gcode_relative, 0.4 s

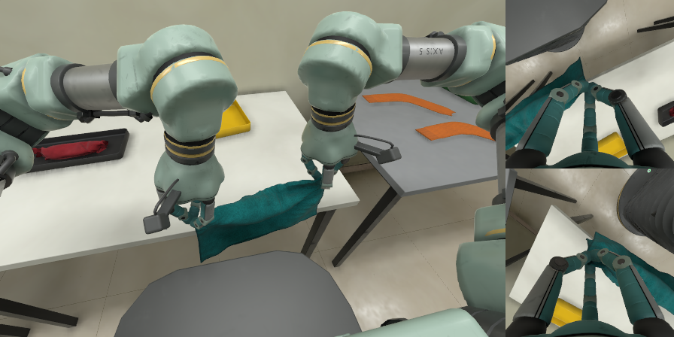R 349 -214 181, 3 -21 -98, -15 97 -21, 0, tips 0 -4 146, 7 3 146, -9 6 148. L 308 55 180, -3 20 -98, -14 97 21, 0, tips 0 3 148, 7 -4 148, -7 -4 149. Base. Head -11 46. Camera 104 -16 499, 68 -13 -72, -19 -98 0

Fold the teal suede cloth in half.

T1 G91 G1 X-9.0 Y17.4 Z-41.8 A0.1 B0.0 C-3.7 S29.3
T2 G91 G1 X7.9 Y19.0 Z-42.1 A0.1 B0.0 C-3.6 S37.8
